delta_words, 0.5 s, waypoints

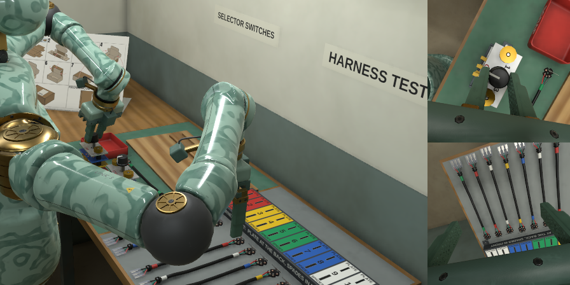R 45 530 852, 0 100 0, -48 0 87, 110. L -296 624 1378, -30 91 28, 67 0 74, 26. Base. Camera 764, 3 41 91, 100 -6 0

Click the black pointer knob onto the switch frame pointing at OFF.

R right 1 away 1 tipaway 0 L down 3 tipnear 1 close 11 B500500500
